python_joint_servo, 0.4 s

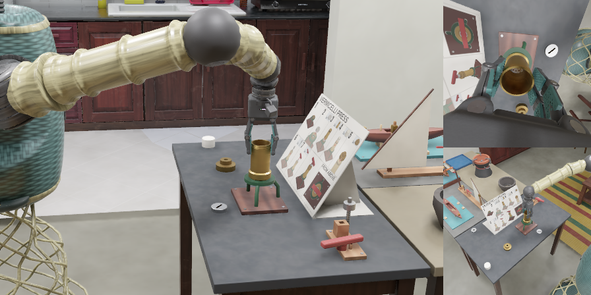R joints 117 38 57 106 107 70 169, 726 -150 174, 0 0 -100, -94 34 0, 54. Torso joints 597. Camera 79 -1743 791, 30 89 -34, 95 -31 2
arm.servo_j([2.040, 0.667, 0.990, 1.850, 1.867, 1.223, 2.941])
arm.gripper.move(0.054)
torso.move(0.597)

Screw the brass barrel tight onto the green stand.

arm.servo_j([2.040, 0.667, 0.991, 1.851, 1.866, 1.222, 2.933])
arm.gripper.move(0.067)
